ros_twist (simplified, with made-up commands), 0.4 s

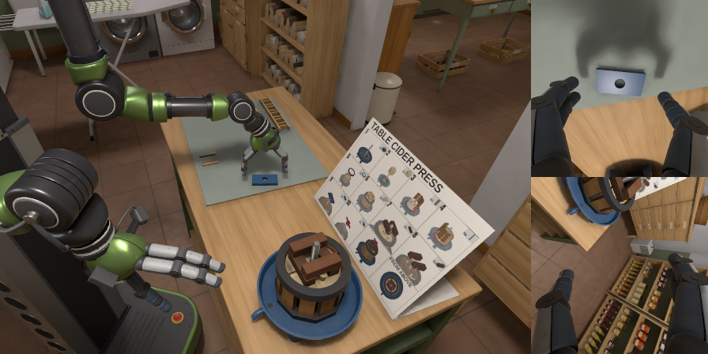R 458 -170 295, 76 10 -64, 63 9 77, 126, tips 0 -75 146, 12 74 147, -12 74 147. L 438 399 60, 0 0 -100, 96 27 0, 111, tips 0 65 146, 12 -64 147, -12 -64 147. Base. Camera 639 -407 773, -18 72 -67, 97 25 1

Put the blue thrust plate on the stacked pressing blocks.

right_twist: {linear: {x: 0.000, y: 0.000, z: 0.000}, angular: {x: 0.00, y: 0.00, z: 0.00}}
right_gripper: {position: 0.126}
right_thumb: {thumb_x: 0.000, thumb_y: 0.000, thumb_z: 0.000}
right_index: {index_x: 0.000, index_y: 0.000, index_z: 0.000}
right_middle: {middle_x: 0.000, middle_y: 0.000, middle_z: 0.000}
left_twist: {linear: {x: 0.003, y: -0.002, z: -0.031}, angular: {x: 0.00, y: -0.01, z: 0.00}}
left_gripper: {position: 0.103}
left_thumb: {thumb_x: 0.000, thumb_y: -0.013, thumb_z: 0.000}
left_index: {index_x: 0.000, index_y: 0.011, index_z: 0.000}
left_middle: {middle_x: 0.000, middle_y: 0.011, middle_z: 0.000}
cmd_vel: {linear: {x: 0.000, y: 0.000}, angular: {z: 0.000}}
